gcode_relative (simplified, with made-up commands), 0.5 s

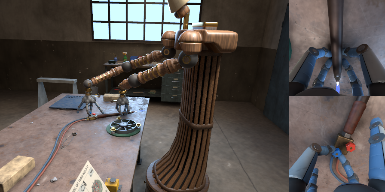R 810 -317 816, 0 0 -100, 21 98 0, 20, tips 0 -20 178, 128 0 172, 0 20 177, -115 0 177. L 492 -376 769, -1 0 -100, 84 -54 -1, 35, tips 0 30 177, 24 -6 176, 5 -25 176, -27 5 175. Base. Camera 572 1512 1571, -15 -94 -31, -99 15 3

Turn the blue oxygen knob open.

T1 G91 G1 X0.0 Y0.0 Z0.0 A0.0 B0.0 C0.0 S29.5
T1 M100 (thumb) 0.0 -9.5 2.1
T1 M100 (index) 1.7 0.0 -1.4
T1 M100 (middle) -0.5 11.7 3.0
T1 M100 (ring) -6.0 0.0 -3.2
T2 G91 G1 X0.0 Y0.0 Z0.0 A0.0 B0.0 C0.0 S19.8
